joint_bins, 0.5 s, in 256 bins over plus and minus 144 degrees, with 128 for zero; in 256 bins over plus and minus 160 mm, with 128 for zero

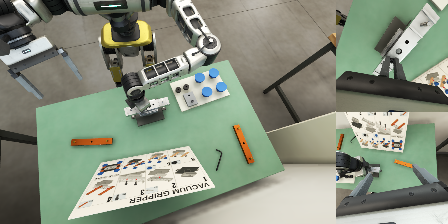R joints 88 48 -48 121 -97 101 44, 429 -155 348, 52 24 -82, 42 -91 0, 110. L joints 85 24 -90 97 -95 89 -163, 430 53 104, 0 0 -100, 84 55 0, 12. Torso joints 413. Base. Camera 690 119 762, -32 8 -94, 13 99 4

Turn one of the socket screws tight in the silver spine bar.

128 128 128 128 128 128 128 255 128 128 129 128 128 128 145 62 128 128 128 128
